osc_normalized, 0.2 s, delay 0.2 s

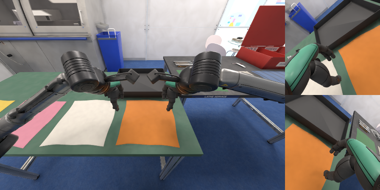R 473 -106 107, 1 5 -100, 100 -1 1, 52, tips 15 13 124, 24 80 125, 7 80 125, -10 40 66, -22 39 60. L 472 99 110, 1 -5 -100, -100 0 -1, 52, tips 15 -13 124, 24 -80 125, 6 -80 125, -10 -40 66, -21 -39 60. Base. Head 0 28. Camera 191 -2 395, 75 0 -66, 0 -100 0

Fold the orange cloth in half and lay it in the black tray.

[0.000, 0.000, 0.000, 0.000, 0.000, 0.000, -0.08, 0.000, 0.000, 0.000, 0.000, 0.000, 0.000, 0.000, 0.000, 0.000, 0.000, 0.000, 0.000, 0.000, 0.000, 0.000, 0.000, 0.000, 0.000, 0.000, 0.000, 0.000, -0.09, 0.000, 0.000, 0.000, 0.000, 0.000, 0.000, 0.000, 0.000, 0.000, 0.000, 0.000, 0.000, 0.000, 0.000, 0.000, -0.014, -0.055, 0.000, 0.000, 0.000]
